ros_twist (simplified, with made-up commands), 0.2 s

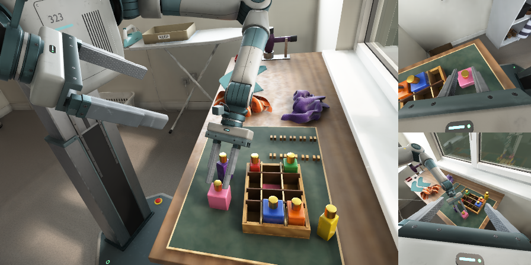R 475 -161 459, 36 71 -60, 74 -61 -28, 128. L 492 -12 103, -2 -67 -74, -100 2 1, 42. Camera 775 -442 636, -49 67 -56, 85 50 -15

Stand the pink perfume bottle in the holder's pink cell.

right_twist: {linear: {x: 0.000, y: 0.000, z: 0.000}, angular: {x: 0.00, y: 0.00, z: 0.00}}
right_gripper: {position: 0.128}
left_twist: {linear: {x: -0.002, y: 0.003, z: -0.008}, angular: {x: 0.00, y: 0.00, z: 0.00}}
left_gripper: {position: 0.042}
